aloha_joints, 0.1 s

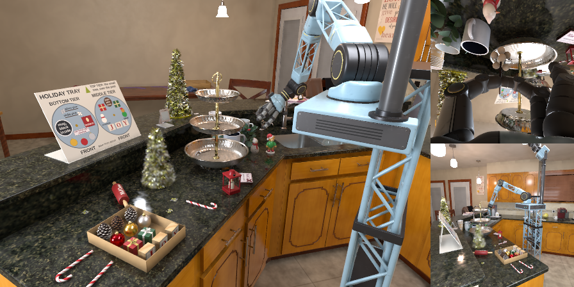R joints 58 59 2 96 -116 -55 -61, 601 -439 239, 60 48 -64, -64 76 -3, 0, tips 0 -13 157, 30 101 173, 0 4 160, -30 101 173. Torso joints 875. Base. Camera -94 1044 681, 52 -78 -35, -83 -56 1
[1.021, 1.027, 0.043, 1.677, -2.024, -0.959, -1.059, 0.00, 0.000, -0.013, 0.157, 0.030, 0.101, 0.173, 0.000, 0.004, 0.160, -0.030, 0.101, 0.173, 0.875, 0.000, 0.000, 0.000]

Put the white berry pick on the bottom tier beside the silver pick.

[0.971, 1.155, 0.038, 1.439, -2.169, -1.148, -1.019, 0.00, 0.000, -0.012, 0.157, 0.030, 0.101, 0.173, 0.000, 0.002, 0.158, -0.030, 0.101, 0.173, 0.875, 0.000, 0.000, 0.000]
